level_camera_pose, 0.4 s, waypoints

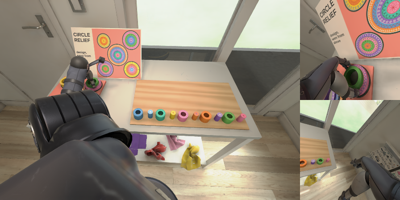R 405 262 143, 0 100 0, 75 0 66, 96, tips 15 -12 123, 21 106 124, 4 106 125, -13 107 122, -28 104 102. L -353 553 576, 1 100 0, 54 0 -84, 70, tips 15 -4 125, 24 -89 126, 6 -88 125, -10 -42 56, -22 -42 51. Base. Head 49 52. Camera 610, 0 79 62, 100 0 0
R601566286500600500575500566096t500500500i500500500m500500500r500500500l500500500 L412638394501600500554500416070t500500500i500500500m500500500r500500500l500500500 B500500500 E500500

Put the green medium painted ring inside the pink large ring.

L412639394501600500554500416083t500508500i500492500m500491500r500500503l501502502
